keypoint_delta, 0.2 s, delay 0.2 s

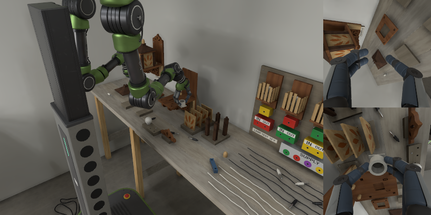R 111 724 1332, 1 100 -1, -89 0 -45, 31, tips 0 -24 145, 12 23 146, -12 24 146. L -202 657 1601, 25 66 71, -21 75 -62, 40, tips 0 29 146, 12 -28 146, -12 -28 147. Base. Camera 1711, -1 50 87, 100 3 0

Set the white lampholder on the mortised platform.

R450496609486500498517500504t500520493i500484495m500482494 L500500500498504498500497503t500500500i500500500m500501500 B500500500
